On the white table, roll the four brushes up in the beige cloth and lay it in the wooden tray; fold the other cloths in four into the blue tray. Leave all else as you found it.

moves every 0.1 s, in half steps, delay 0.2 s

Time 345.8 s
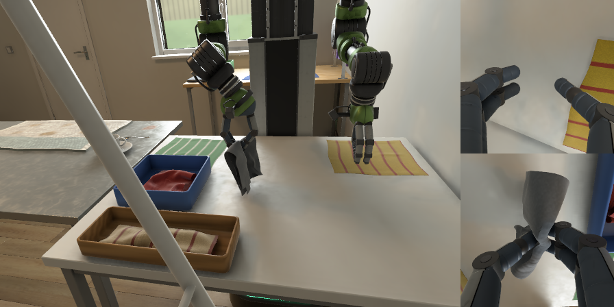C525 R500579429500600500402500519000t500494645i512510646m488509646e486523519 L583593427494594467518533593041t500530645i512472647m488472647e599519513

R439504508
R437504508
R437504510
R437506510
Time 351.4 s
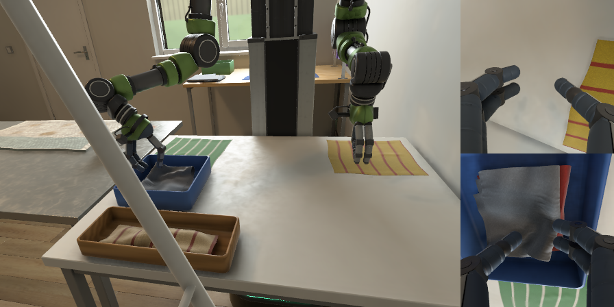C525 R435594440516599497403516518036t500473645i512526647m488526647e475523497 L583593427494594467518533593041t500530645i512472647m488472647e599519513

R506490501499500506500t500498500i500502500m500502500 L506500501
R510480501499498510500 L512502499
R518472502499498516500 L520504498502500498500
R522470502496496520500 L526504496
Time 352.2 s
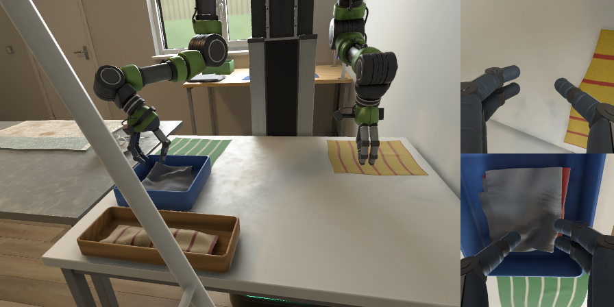C525 R439588440503600496401504515040t500471645i512528647m488528647e484524504 L587594426494595469518532593041t500530645i512472647m488472647e596520511

R558498501495470506500 L537506493504500498500
R568498500496468504500 L537506493504500498500
R580500503496466504500 L539506494504500498500
R590498502496464504500 L539506496504500498500
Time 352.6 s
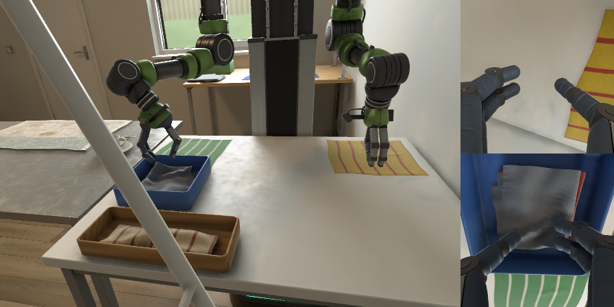C525 R447588439498600493400498501040t500471645i512528647m488528647e488524508 L593595425494596471518529594041t500530645i512472647m488472647e593520509

R600500503496464504500 L539506496504498498500
R608500502496462504500 L537506495504498498500
R612500500496462504500 L535506495504500498500
R616500501496460504500 L533506495504500498500
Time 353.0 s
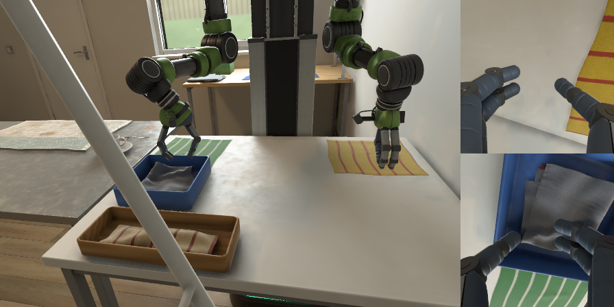C525 R463588439497599491402495480040t500471645i512528647m488528647e491523516 L600596424495596474518527595041t500530645i512472647m488472647e591521506

R616498501496460504500 L531504495504500498500
R616498501494460503500 L529504495
R615498499496462504500 L522504496
R613500498496460504500 L520504498502500498500
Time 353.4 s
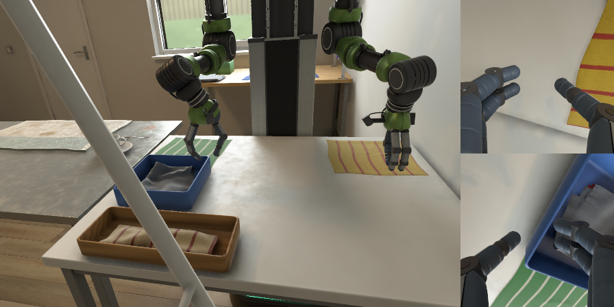C525 R483588439496599487410491458040t500471645i512528647m488528647e489522522 L605597423496597476518524595041t500530645i512472647m488472647e590522503

R609502498498460504500
R607504498500460502500
R605508496502462502500
R603510494502462504500
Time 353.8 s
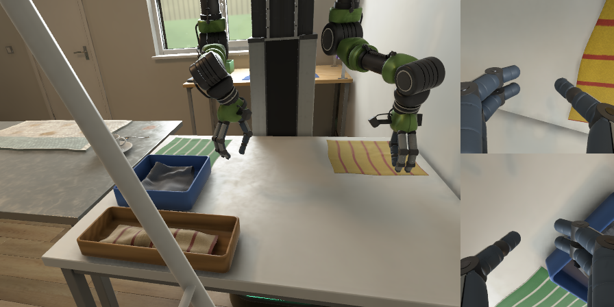C525 R502588438496599484423487438040t500471645i512528647m488528647e483522521 L608598423496597477518523596041t500530645i512472647m488472647e590522501

R601512493502462504500
R599514495502464504500
R595516497502464504500
R593516497502466504500
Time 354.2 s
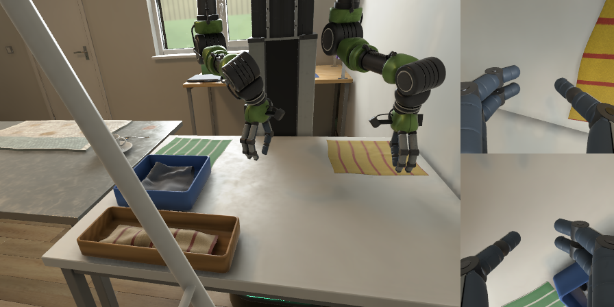C525 R520590437496599485439486422040t500471645i512528647m488528647e483524512 L608598422496597477518523596041t500530645i512472647m488472647e590522501

R589516496502468504500
R585516496502470502500
R579516495500470502500
R575516497500472502500
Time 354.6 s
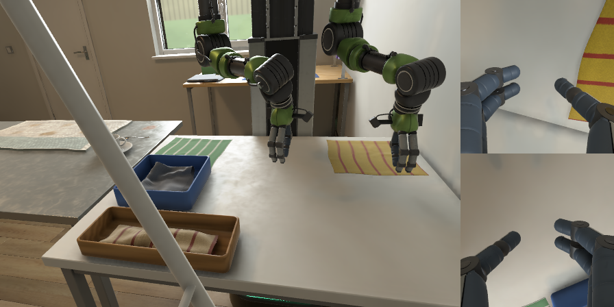C525 R535593436496599485456485411040t500471645i512528647m488528647e487524502 L608598422496597477518523596041t500530645i512472647m488472647e590522501

R569514496500474502500 L500498502
R564514498502476502500
R557512497502480502500
R548510498502482502500
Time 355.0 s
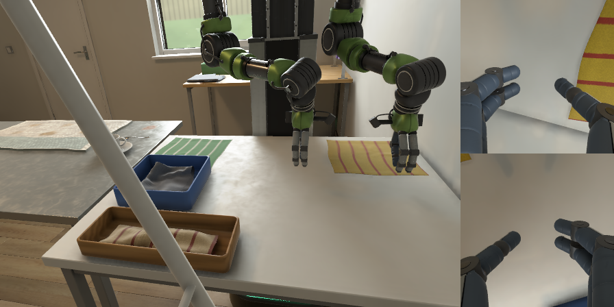C525 R548596435497599485472484405040t500471645i512528647m488528647e494523494 L609598422496597477518523596041t500530645i512472647m488472647e590522501

R532506499
R516502501500494500500
hold
hold
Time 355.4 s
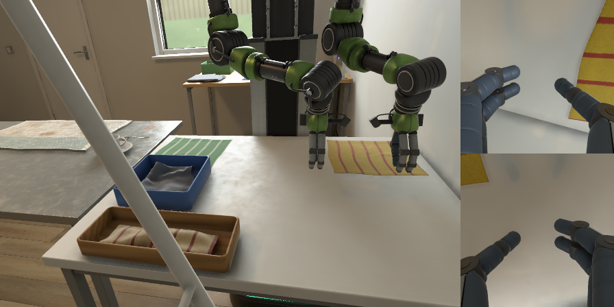C525 R556597435497599485481485403040t500471645i512528647m488528647e499521489 L609598422496597477518523596041t500530645i512472647m488472647e590522501

hold
hold
hold
R496498502
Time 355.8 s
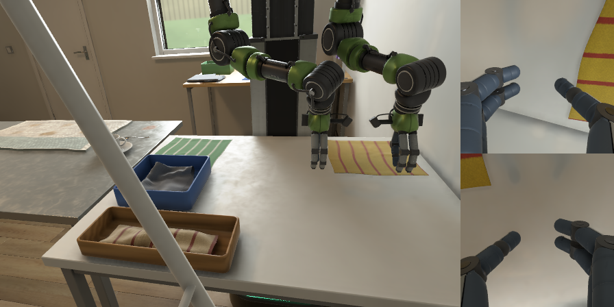C525 R556597435497599485481485403040t500471645i512528647m488528647e499521489 L609598422496597477518523596041t500530645i512472647m488472647e590522501

hold
hold
hold
hold
B496500500
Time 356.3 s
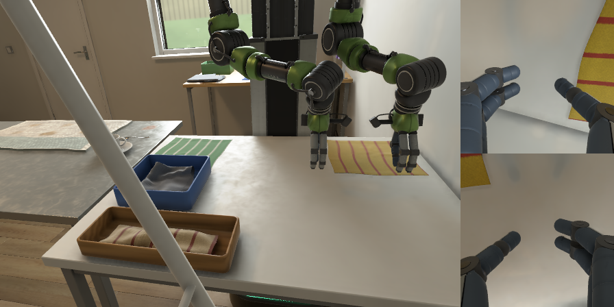C525 R556597435497599485481485403040t500471645i512528647m488528647e499522490 L609598422496597477518523596041t500530645i512472647m488472647e590522501

B485500500
B469500500
B454500500
B445500501
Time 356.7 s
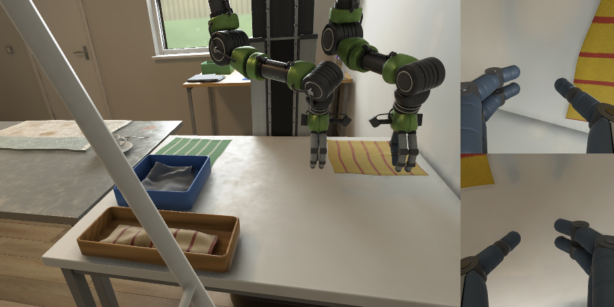C525 R557598439497599486481486403040t500471645i512528647m488528647e500522496 L610598427497598478518522596041t500530645i512472647m488472647e591522507

B443500501
B448500500
B458500500
L497504488502500500500 B473500500
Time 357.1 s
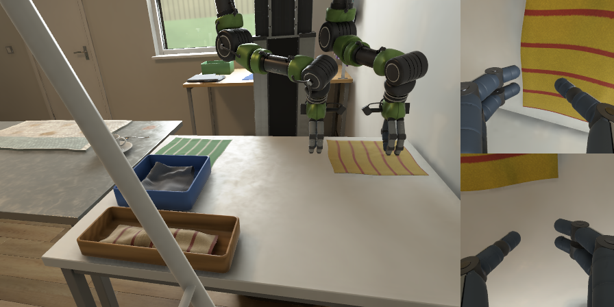C525 R562597465497599484482484403040t500471645i512528647m488528647e504522518 L615597453496597477518524595041t500530645i512472647m488472647e595522530

hold
Lt500499500
hold
hold
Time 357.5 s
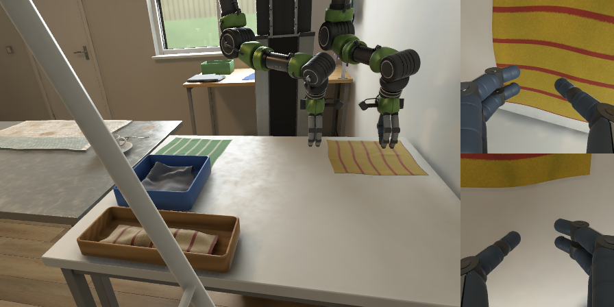C525 R563597470497599485482485403040t500471645i512528647m488528647e506521524 L616598458496597477518523596041t500530645i512472647m488472647e597522536

hold
hold
hold
hold
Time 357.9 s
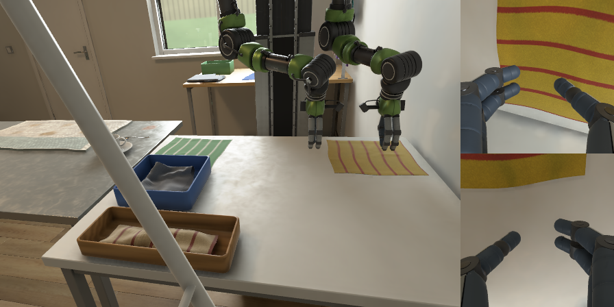C525 R563597470497599485482485403040t500471645i512528647m488528647e505522525 L616598457496597478518523596040t500529645i512472647m488472647e597522536

hold
hold
hold
hold
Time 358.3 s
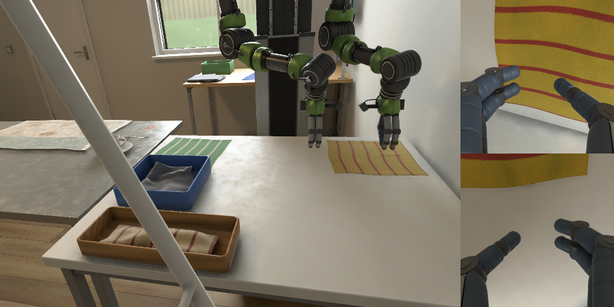C525 R563597470497599485482485403040t500471645i512528647m488528647e506522525 L616598457496597478518523596040t500529645i512472647m488472647e597522536

R502498504 L502498504
R510498505 L509498507502500500500
R522500504502500500500 L519500508504500498500
R534502505504500498500 L529502509506500499500
